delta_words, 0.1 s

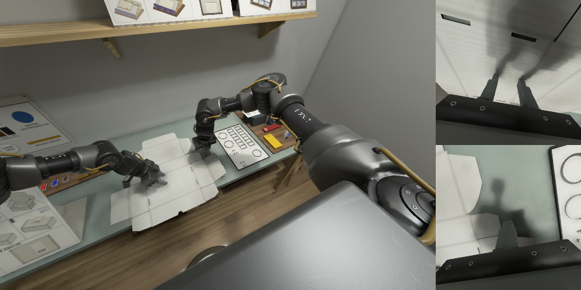R -77 608 513, -11 97 22, 90 0 43, 0. L -265 634 350, 38 91 18, -42 0 91, 40. Base. Head -25 48. Camera 652, 0 74 67, 100 0 0

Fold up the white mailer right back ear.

R left 4 down 28 away 2 tipaway 0 L left 1 down 9 away 2 tipaway 0 B500500500
